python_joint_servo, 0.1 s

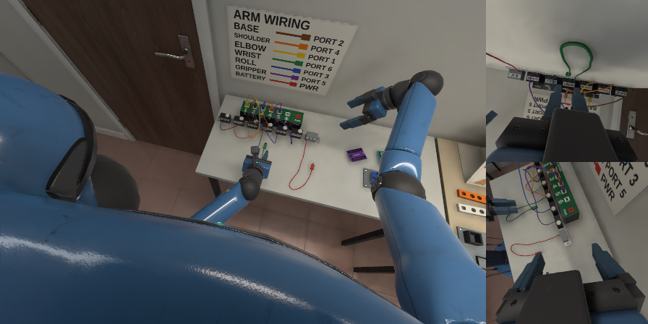R joints 3 46 58 34 -101 -83, 688 -125 198, 3 54 -84, 100 -5 0, 94. L joints -27 -16 103 -45 -41 -126, 498 118 54, 86 8 -50, -10 100 0, 23. Torso joints 732. Camera 88 24 817, 41 17 -90, 39 -92 0
right.servo_j([0.050, 0.796, 1.006, 0.589, -1.765, -1.444])
right.gripper.move(0.094)
left.servo_j([-0.474, -0.273, 1.801, -0.784, -0.724, -2.191])
left.gripper.move(0.023)
torso.move(0.732)

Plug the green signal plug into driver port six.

right.servo_j([0.050, 0.796, 1.005, 0.589, -1.764, -1.444])
left.servo_j([-0.467, -0.263, 1.790, -0.779, -0.718, -2.192])
